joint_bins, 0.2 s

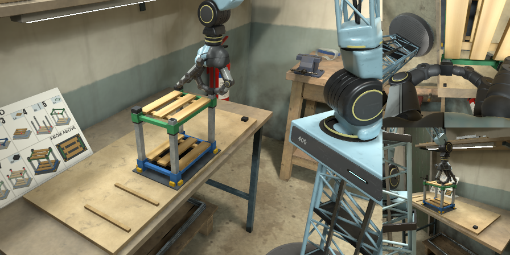R joints 19 9 -40 128 9 45 -7, 318 -384 275, 2 0 -100, 52 -85 1, 20, tips 0 -23 156, 30 126 156, 0 21 159, -30 126 155. Torso joints 564. Base. Camera 831 584 718, -36 -81 -47, -91 41 -2

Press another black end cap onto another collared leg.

129 130 129 129 130 126 126 9 128 128 128 128 128 128 128 128 128 128 128 128 128 128 128 128
